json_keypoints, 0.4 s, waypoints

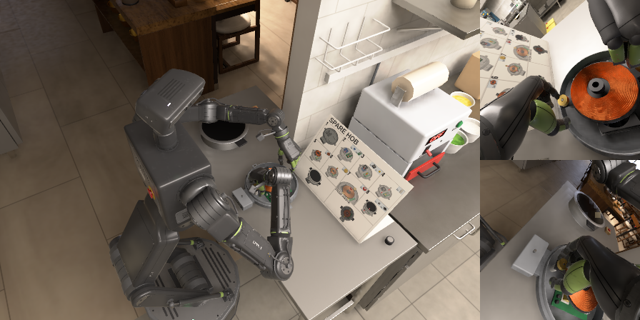R 330 -59 57, 0 1 -100, 0 100 1, 23, tips 15 21 124, 17 76 126, 6 43 74, -10 40 66, -22 39 60. L 502 -23 61, 0 0 -100, -17 98 0, 25, tips 15 -21 124, 13 -79 125, 7 -44 74, -10 -41 66, -21 -39 59. Base. Camera -174 -710 1205, 35 54 -76, 85 -52 2
{"right": {"points": [329.7, -59.4, 176.8, 330.0, -80.3, 56.7, 329.8, -37.0, 57.0], "thumb": [15.1, 21.3, 124.5], "index": [16.6, 75.8, 125.7], "middle": [6.3, 43.4, 74.5], "ring": [-9.9, 40.4, 65.9], "little": [-21.6, 39.1, 59.8]}, "left": {"points": [502.0, -22.8, 180.9, 498.5, -1.1, 60.8, 506.4, -45.6, 61.0], "thumb": [14.8, -21.2, 124.1], "index": [13.2, -78.8, 125.4], "middle": [6.7, -44.0, 73.9], "ring": [-9.9, -40.6, 65.8], "little": [-21.2, -39.0, 59.1]}, "base": [0.0, 0.0, 0.000]}

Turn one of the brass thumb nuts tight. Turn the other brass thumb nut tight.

{"right": {"points": [355.6, -67.3, 177.0, 356.5, -87.2, 56.9, 356.8, -46.7, 57.0], "thumb": [15.0, 20.5, 124.5], "index": [14.3, 69.3, 124.9], "middle": [6.3, 43.5, 74.2], "ring": [-9.9, 40.4, 65.4], "little": [-21.4, 38.9, 59.3]}, "left": {"points": [476.7, -21.6, 179.6, 473.3, -2.1, 59.6, 479.9, -41.5, 59.6], "thumb": [14.8, -20.7, 124.0], "index": [15.6, -67.5, 125.1], "middle": [6.7, -43.9, 73.6], "ring": [-10.0, -40.8, 65.6], "little": [-20.9, -39.1, 59.2]}, "base": [0.2, -0.1, 0.000]}
